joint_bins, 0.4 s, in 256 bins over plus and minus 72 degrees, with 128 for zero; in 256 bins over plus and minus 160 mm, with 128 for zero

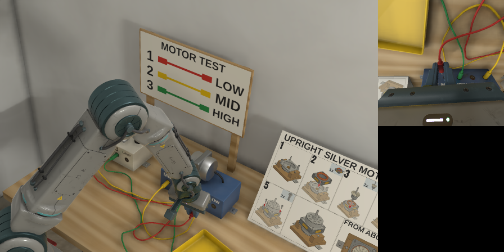R joints 41 32 18 122 11 11 -44, 511 -175 853, 34 4 -94, -11 99 1, 12. Torso joints 499. Base. Camera -341 -670 1901, 68 42 -60, 56 -83 5

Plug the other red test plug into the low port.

119 137 118 117 130 127 137 1 128 128 128 128
